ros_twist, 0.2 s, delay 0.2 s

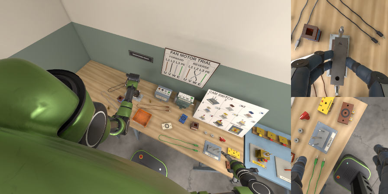R 339 -401 197, 22 -14 -97, -80 -59 -10, 126, tips 0 -75 146, 12 74 147, -12 74 147. L 584 460 173, -2 37 -93, 100 5 0, 18, tips 0 17 144, 12 -18 146, -12 -18 146. Camera 94 35 983, 46 26 -85, 50 -87 0

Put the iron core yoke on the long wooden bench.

right_twist: {linear: {x: 0.000, y: 0.000, z: 0.000}, angular: {x: 0.00, y: 0.00, z: 0.00}}
right_gripper: {position: 0.126}
right_thumb: {thumb_x: 0.000, thumb_y: 0.000, thumb_z: 0.000}
right_index: {index_x: 0.000, index_y: 0.000, index_z: 0.000}
right_middle: {middle_x: 0.000, middle_y: 0.000, middle_z: 0.000}
left_twist: {linear: {x: -0.094, y: 0.197, z: -0.065}, angular: {x: 0.00, y: 0.00, z: 0.00}}
left_gripper: {position: 0.003}
left_thumb: {thumb_x: 0.000, thumb_y: 0.000, thumb_z: 0.000}
left_index: {index_x: 0.000, index_y: 0.000, index_z: 0.000}
left_middle: {middle_x: 0.000, middle_y: 0.000, middle_z: 0.000}
